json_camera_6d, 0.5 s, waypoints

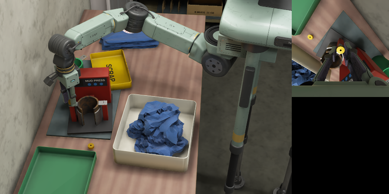R -276 9 1795, 2 73 68, -58 -54 61, 21. Base. Camera 1354, -2 -73 -68
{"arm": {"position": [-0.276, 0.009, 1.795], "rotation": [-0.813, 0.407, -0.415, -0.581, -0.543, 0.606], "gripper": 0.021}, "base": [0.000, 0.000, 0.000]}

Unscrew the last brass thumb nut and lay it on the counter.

{"arm": {"position": [-0.276, 0.009, 1.795], "rotation": [0.242, 0.656, -0.715, -0.970, 0.179, -0.165], "gripper": 0.018}, "base": [0.001, 0.000, 0.000]}
